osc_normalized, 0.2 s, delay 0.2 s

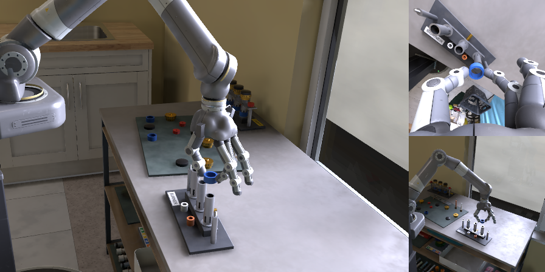R 378 -485 186, 1 -4 -100, 33 -94 4, 31, tips 0 -29 176, 30 94 176, 0 25 178, -30 94 176. Base. Camera -284 -1272 759, 57 71 -42, 80 -60 6

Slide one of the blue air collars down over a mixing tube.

[0.000, -0.002, -0.012, 0.000, 0.000, 0.000, 0.79, 0.000, 0.000, 0.000, 0.000, 0.000, 0.000, 0.000, 0.000, 0.000, 0.000, 0.000, 0.000, 0.000, 0.000, 0.000]
